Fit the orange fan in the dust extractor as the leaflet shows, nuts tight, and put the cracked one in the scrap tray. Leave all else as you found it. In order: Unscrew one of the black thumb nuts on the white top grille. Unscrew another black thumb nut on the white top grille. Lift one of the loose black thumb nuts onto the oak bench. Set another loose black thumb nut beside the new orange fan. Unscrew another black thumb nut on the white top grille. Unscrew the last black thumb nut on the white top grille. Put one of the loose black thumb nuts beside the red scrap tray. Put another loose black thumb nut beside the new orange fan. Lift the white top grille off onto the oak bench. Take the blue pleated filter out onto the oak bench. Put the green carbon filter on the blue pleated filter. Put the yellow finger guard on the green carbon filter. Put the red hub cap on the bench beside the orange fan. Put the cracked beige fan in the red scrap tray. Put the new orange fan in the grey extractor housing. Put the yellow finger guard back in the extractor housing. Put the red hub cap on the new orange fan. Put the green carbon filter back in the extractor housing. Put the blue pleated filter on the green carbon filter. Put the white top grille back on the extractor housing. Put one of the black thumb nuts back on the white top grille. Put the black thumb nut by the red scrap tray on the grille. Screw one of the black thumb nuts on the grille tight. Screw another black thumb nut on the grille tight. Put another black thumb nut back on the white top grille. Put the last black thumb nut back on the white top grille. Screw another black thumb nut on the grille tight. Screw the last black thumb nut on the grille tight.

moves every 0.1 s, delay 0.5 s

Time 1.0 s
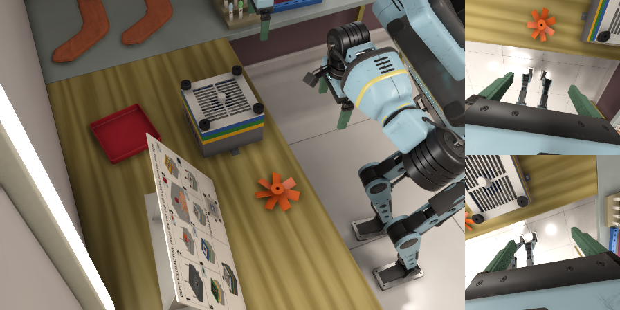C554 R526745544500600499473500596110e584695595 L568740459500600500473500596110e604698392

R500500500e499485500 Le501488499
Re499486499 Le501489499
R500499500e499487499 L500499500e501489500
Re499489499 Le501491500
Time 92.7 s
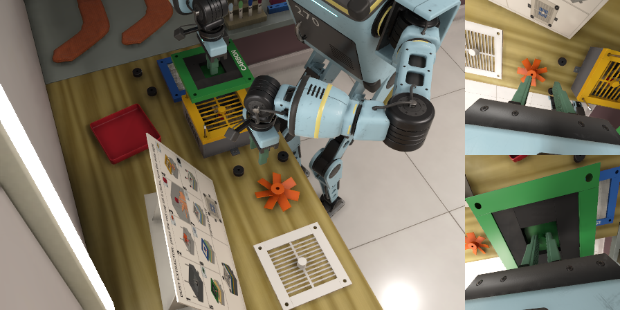C554 R492762519500600500462500593015e457715584 L525766443500600500461500592043e599709423

R485526533
R489527525
R492529517
R494530513
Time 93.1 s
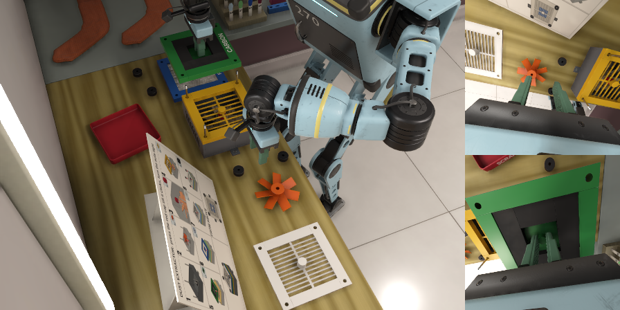C554 R482767543500600500463500593015e458718616 L525766443500600500461500592043e599708424

R496531510
R497532508
R498533505
R499533502e500508499
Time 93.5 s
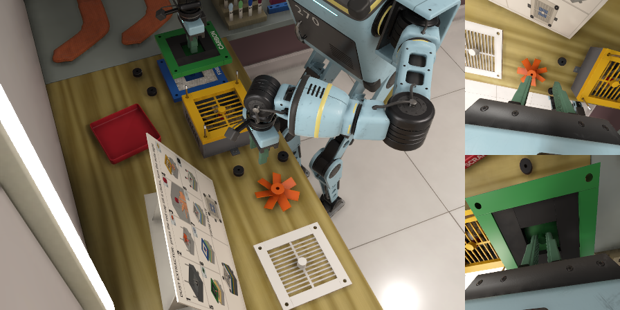C554 R477777554500600500463500593015e462721628 L525766443500600500461500592043e599708424

R500528501
R500520500
R501511500
R500506500500500500514
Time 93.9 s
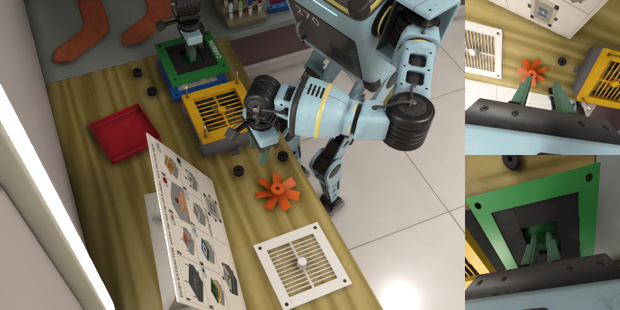C554 R475793558500600500463500593015e464726633 L525766443500600500461500592043e599708424

hold
hold
hold
hold
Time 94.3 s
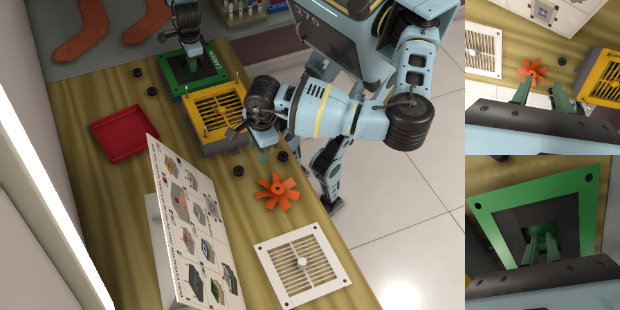C554 R475803558500600500463500593015e464729632 L525766443500600500461500592043e599709424

hold
R500490500
R500479499
R502469495
R506464488500500500511
R512469475
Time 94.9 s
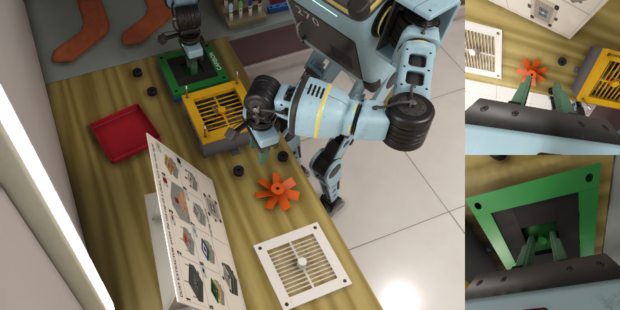C554 R475803558500600500463500593029e464729632 L525766443500600500461500592043e599709424

R517479463e486498457
R521487454e485498446
R522490451
R524492450
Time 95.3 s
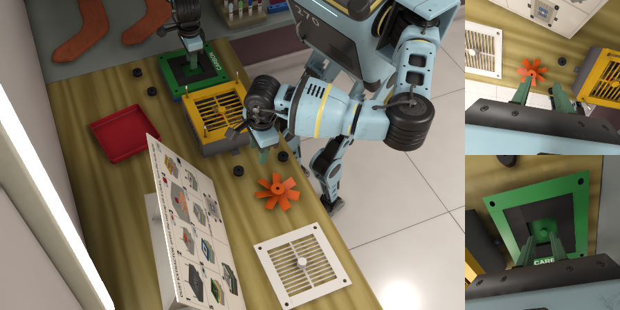C554 R476791556500600500463500593038e463726631 L525766443500600500461500592043e599709424

R524492450
R523492450
R523492450e507499443
R521494454e510497448
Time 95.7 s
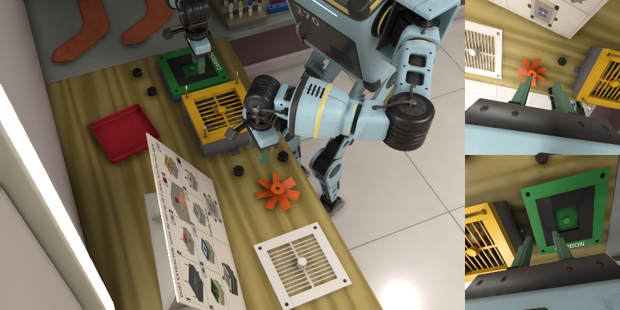C554 R484784538500600500463500593040e457726609 L525767443500600500461500592043e599708424

R518498461e511499458
R513509473e509505472
R508520484
R503524494
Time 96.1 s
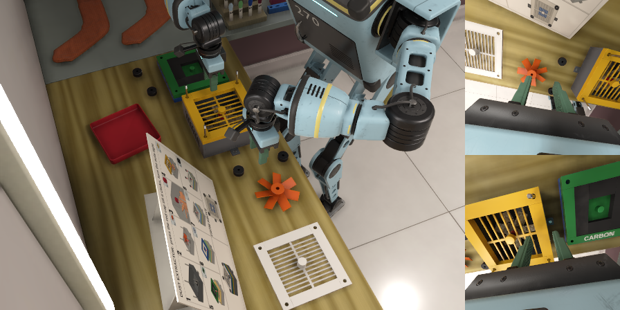C554 R493781519500600501463499593040e457727590 L525766443500600500461500592043e599708424

R501521498
R500513500
R500507500
hold
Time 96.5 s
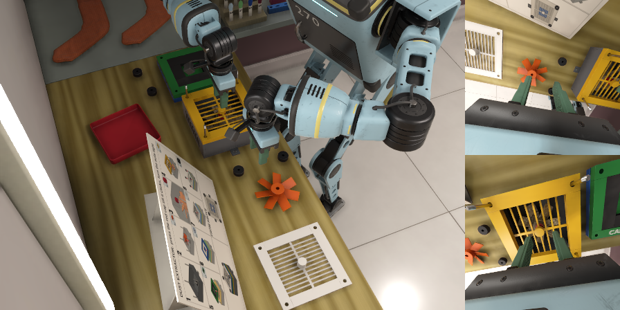C554 R500784503500600501463499593040e462728570 L525767443500600500461500592043e599709423

hold
R500499500500500500460
hold
R500500500
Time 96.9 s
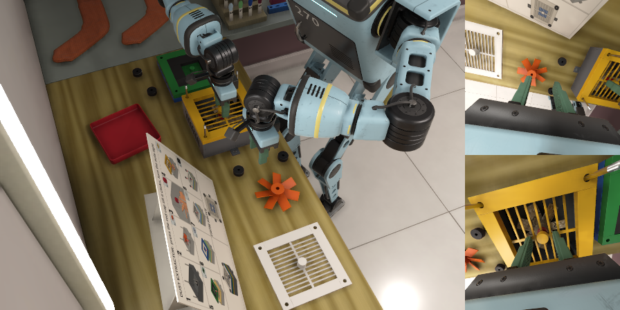C554 R500790503500600500463500593040e463732570 L525766443500600500461500592043e599709423

hold
hold
hold
R500491500
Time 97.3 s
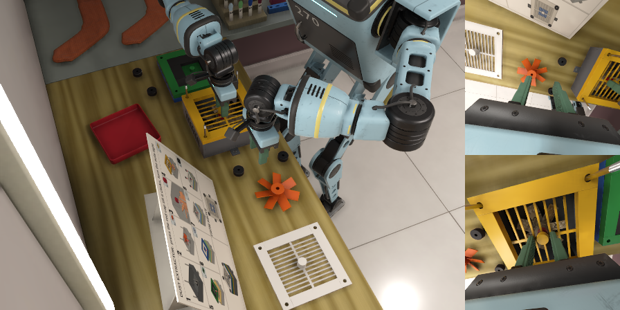C554 R500791503500600500463500593022e463732570 L525766443500600500461500592043e599709423

R500481500
R500472500
R500468500
R500465500e498479499
R500466501 L499500502
R498467504 L496502509
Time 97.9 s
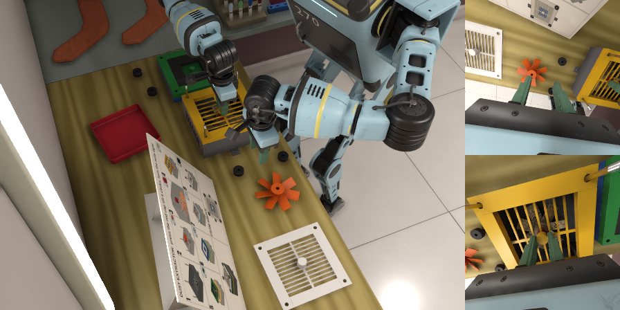C554 R500789503500600501463500593021e463731570 L525767443500600500461500592043e599709423

R495470509 L493504518
R490477519 L487504531e479499507
R485487530 L482506542e471498511
R481497541 L480507548e466500514
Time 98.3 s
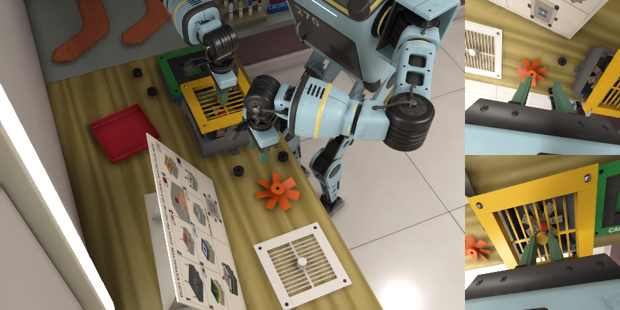C554 R500776503500600500463500593021e462725570 L525766443500600500461500592043e599709423

R478503547 L479507550e464502517
R477506549 L479508550e464504519
R477505549 L479507550e463503523
R478509548 L480509550501500500500e464504525
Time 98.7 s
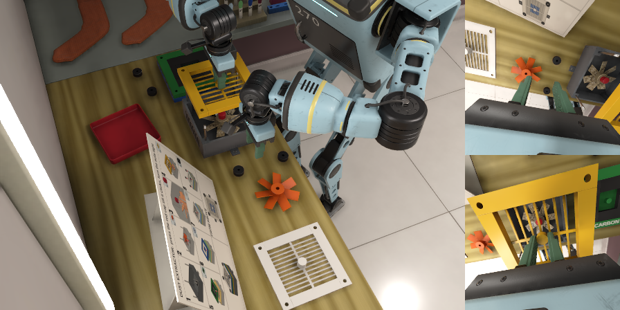C554 R498764507500600500463500593021e460718574 L522768451500600500461500592043e594709425

R478512547 L479509549
R480519543 L481515545
R483524537 L484519539
R487527528 L489525528
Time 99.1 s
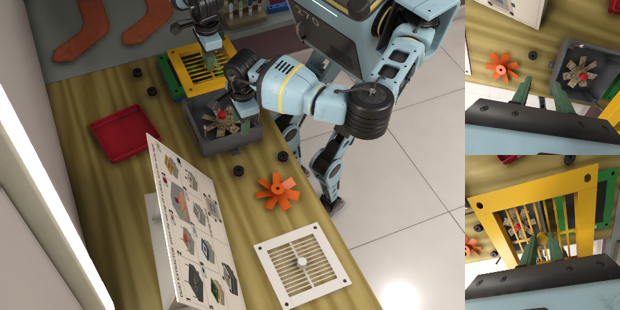C554 R489764526500600500463500593021e456719595 L513771472500600499462501592043e578709433

R491527520 L492529517
R494528513 L496532508e493515509
R496531510 L498533504
R497532507 L499528502
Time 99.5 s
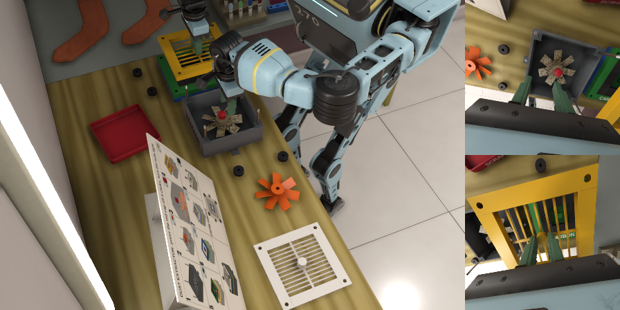C554 R479771548500600500463500593021e460722625 L503777494500600500461500592043e560713447

R498532505 L500522501
R499526502e500504500 L500512500
R500520501e500504498 L501505499500500500460
R500511500e500504499 L501502499500500500460
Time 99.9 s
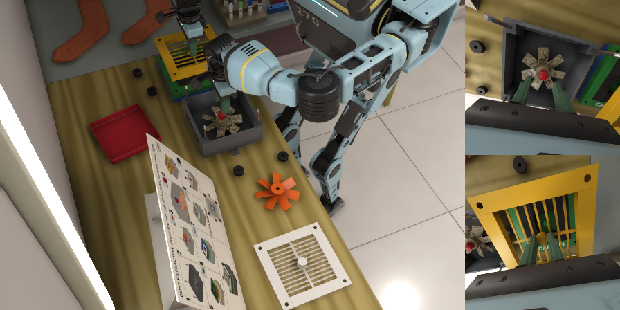C554 R476782556500600500463500593021e463724632 L500788501500600500462500592043e557719451

R500506499500500500519e499501499 L500501500500500500460
L500501500500500500473
L500500500
hold
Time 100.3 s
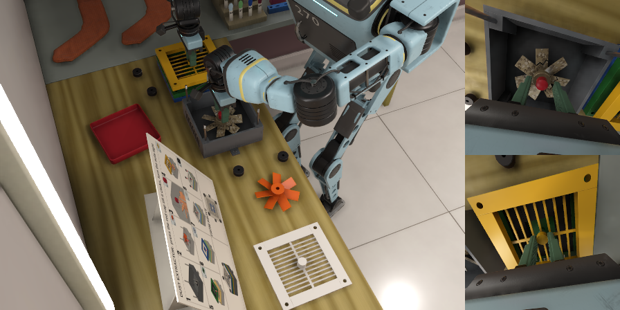C554 R475796558500600500463500593021e464728633 L500797502500600500462500592043e556724453

hold
hold
L500497500
L500495500
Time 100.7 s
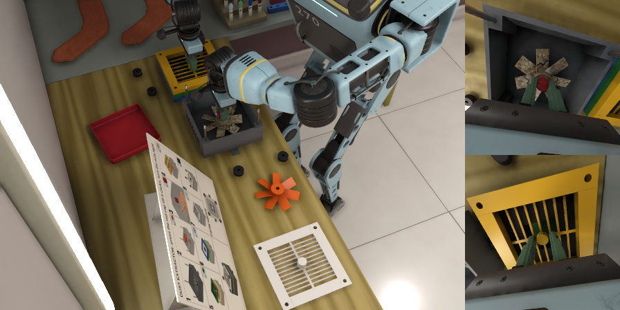C554 R474799558500600500463500593041e464728632 L500798501500600500462500592022e556725452

L500492500
R501500501 L500489500
L501492500
R500499500 L500493500
R500491500 L499487500
R500481499 L500481499e501486498
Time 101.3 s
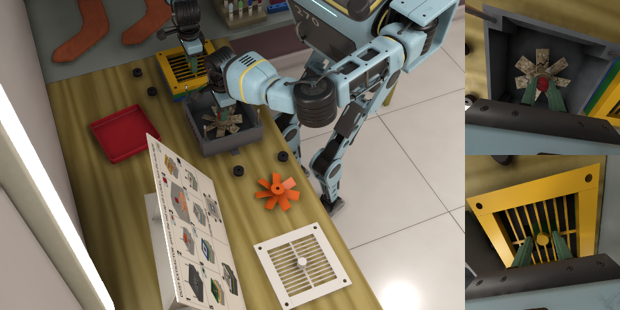C554 R474799558500600500463500593040e464728632 L500797501500600500462500592022e556724452

R502471495 L502475495
R505467489500500500515 L503473489
R511473476 L505481476
R516482464 L507491464
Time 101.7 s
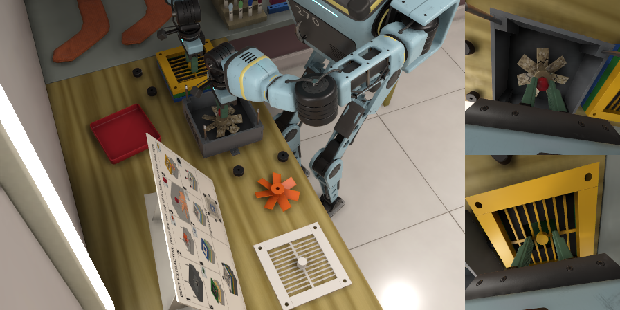C554 R475799558500600500463500593040e464728632 L500794501500600500462500592022e556723452

R520491456 L509501454
R522495452 L510506448e527500475
R522496452 L511508447e528500477
R523496452 L511508447e528502479
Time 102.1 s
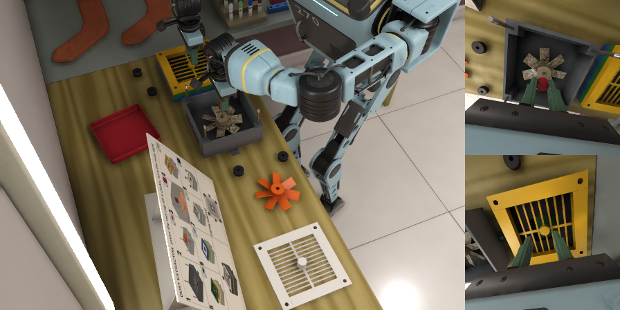C554 R476786555500600500463500593049e462725628 L501782498500600500462500592022e560715448

R523496452 L511508447e528504481
R523498452 L511510447e525505484
R521499454499500500500 L510508447e525503486
R519504459 L511509447e523504488
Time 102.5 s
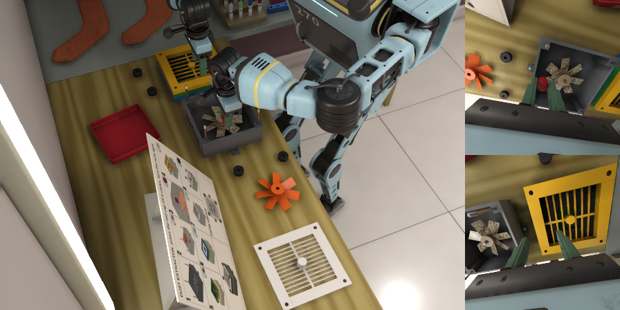C554 R485782536500600501463499593055e457728604 L505783478500600500461500592022e571716437

R514514469 L511510447499500500500e520505490
R509524480e508510481 L510513450e516507493
R504530491e506512492 L507519460e511510496
R501531497 L505525471e506513499
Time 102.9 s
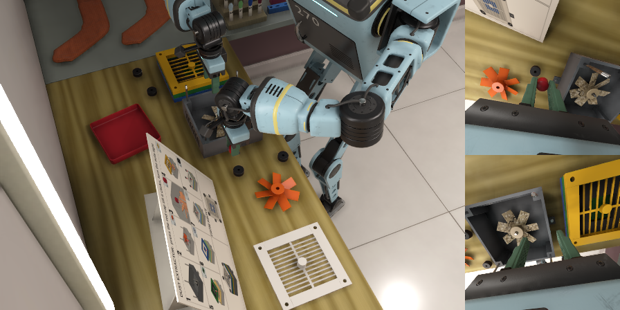C554 R493781518500600501463499593055e458729586 L509786458500600500462500592022e580717431

R501528500 L504530482e501515501
R500521500 L502531489e499515502
R500513501 L501528495
R500506501500500500460 L500522499
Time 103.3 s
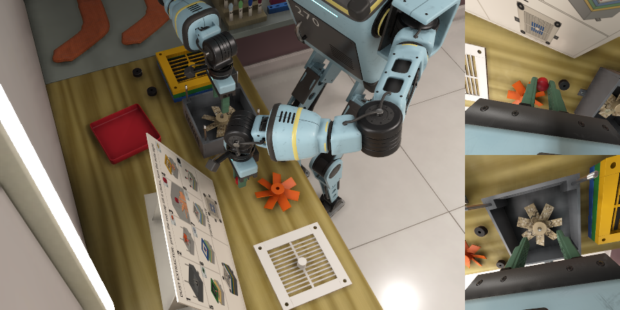C554 R499786504500600501463499593055e463732571 L514791436500600500462500592022e588719427

R500501500500500500460 L499512501
R500500500500500500460 L500506500500500500519
R500500500500500500460 L500502500
hold
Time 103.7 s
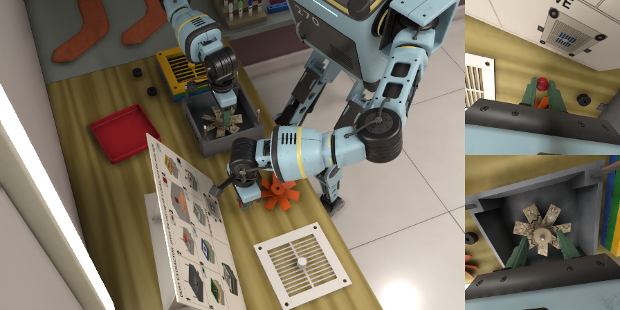C554 R500799503500600500463500593055e464738571 L516804426500600500462500592022e589727428

hold
hold
hold
R500491500 L500492500
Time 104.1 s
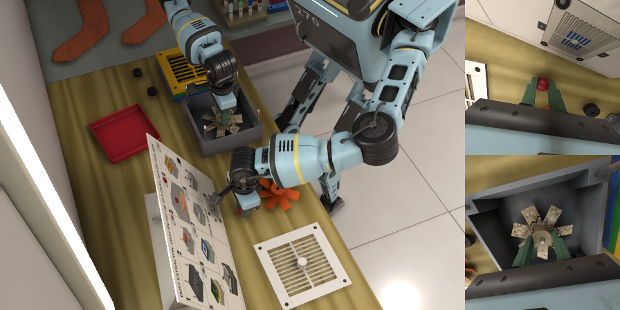C554 R500800503500600500463500593036e464738571 L516809426500600500462500592032e588729428

R500480500 L501483500
R500471500 L502472501
R500467500 L505467503500500500515
R499465500 L512471507e515481493
R497465499 L521481512
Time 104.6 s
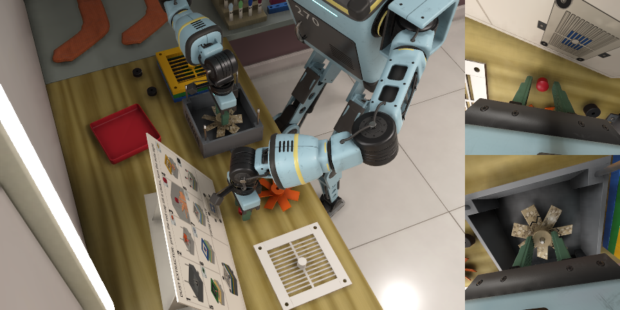C554 R500800503500600500463500593036e464738571 L516809426500600500462500592041e588729428

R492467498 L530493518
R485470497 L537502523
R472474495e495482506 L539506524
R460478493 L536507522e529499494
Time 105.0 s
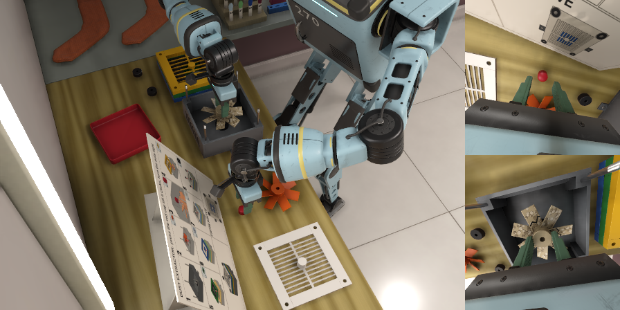C554 R500787503500600500463500593036e463731570 L517797427500600500462500592052e593722425

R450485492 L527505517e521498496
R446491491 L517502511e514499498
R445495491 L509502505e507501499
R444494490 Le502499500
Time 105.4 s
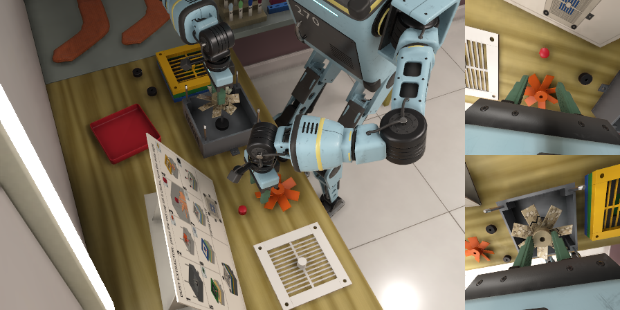C554 R495773502500600500462500593036e461724571 L531795435500600500462500592056e605721422

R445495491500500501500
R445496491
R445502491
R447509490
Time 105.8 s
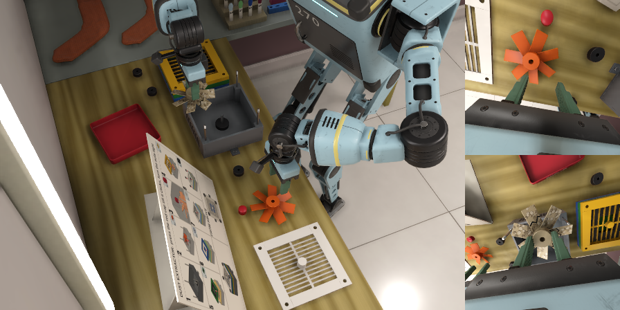C554 R474767499501600500463500593036e460720574 L541796442500600500462500592056e612720421

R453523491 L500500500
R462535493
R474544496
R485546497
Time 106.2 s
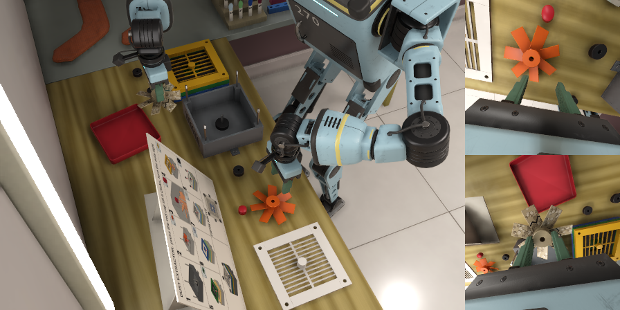C554 R450765495501600500463500593036e462718570 L541797442500600500462500592056e612720421

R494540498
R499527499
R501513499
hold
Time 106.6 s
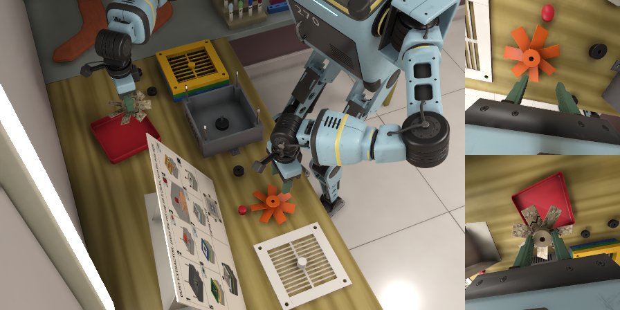C554 R431776492501600500463500593036e466723560 L541797442500600500462500592056e612720421

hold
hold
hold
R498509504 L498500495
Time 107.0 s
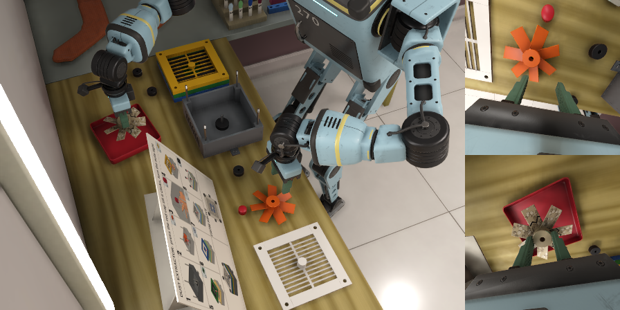C554 R429790492500600500463500593036e468729558 L541797442500600500462500592056e612720421

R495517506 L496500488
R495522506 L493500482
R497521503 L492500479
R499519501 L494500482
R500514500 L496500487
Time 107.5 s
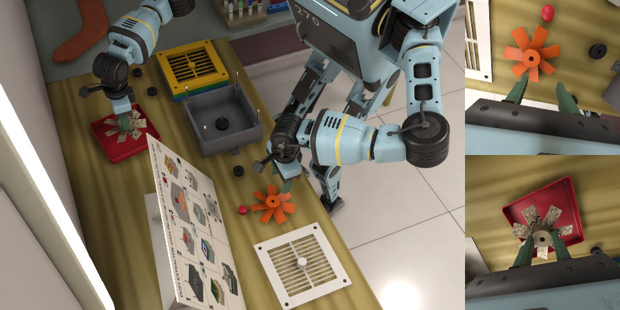C554 R429791492500600500463500593036e468730558 L541797442500600500462500592056e612720421

R501509500 L498500493
R500505500500500500520
hold
hold
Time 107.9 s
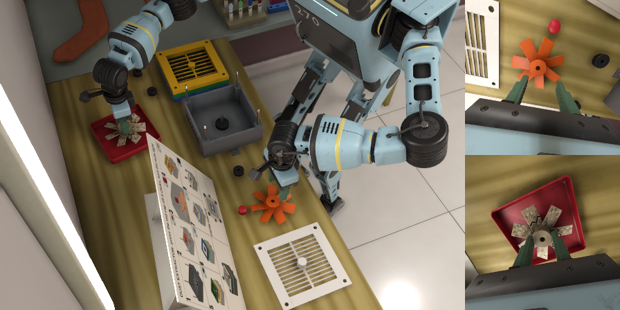C554 R427799494500600500463500593036e469733558 L539797435500600500462500592056e611720421

hold
L500500500
hold
hold
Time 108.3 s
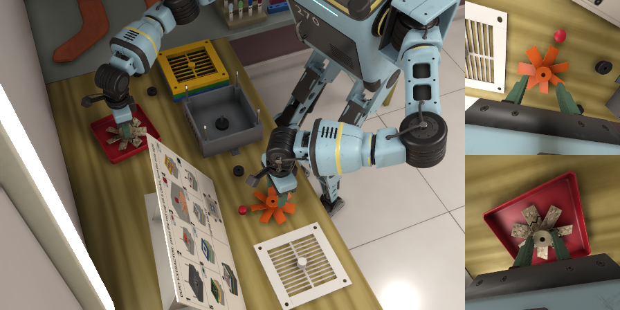C554 R427803494500600500463500593044e471736556 L538796431500600500462500592056e610721421

R500492500e496493503 L497508499
R500482501e492488506 L495515499
R501470503e488484513 L497518500
R503462506 L499516500
R508458516 L500511500
R513461525 L500505500500500501460
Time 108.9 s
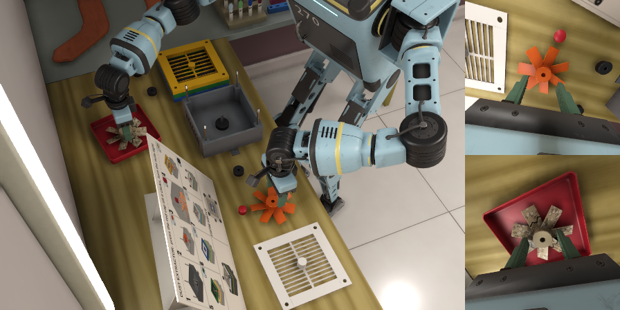C554 R427804494500600500463500593056e471736556 L538797431500600500462500592056e610721421

R517469535 L500502500500500501460
R520478540 L500501500500500500460
R522483543e488492551 L500500500500500500463
R522484543e492491549
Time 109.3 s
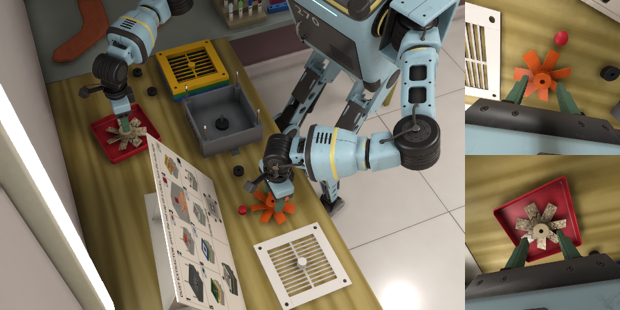C554 R428790496500600500463500593056e464727566 L536804431501600500462500592056e608724422

R522484543e496493547 L500500500
R522484543e499494545
R521485541e502495543
R519487537e503495536
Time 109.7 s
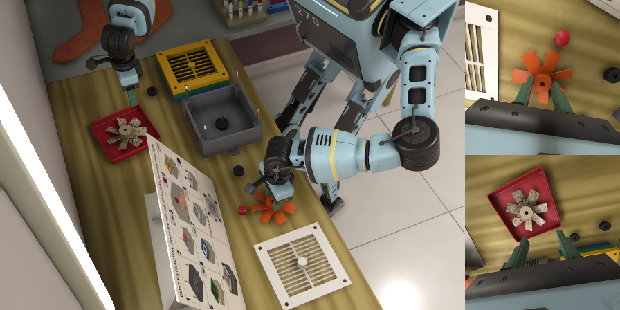C554 R436777511499600500463500593056e457724588 L536805431500600500462500592036e608725422

R515490528
R510494519
R504496509
R501500502
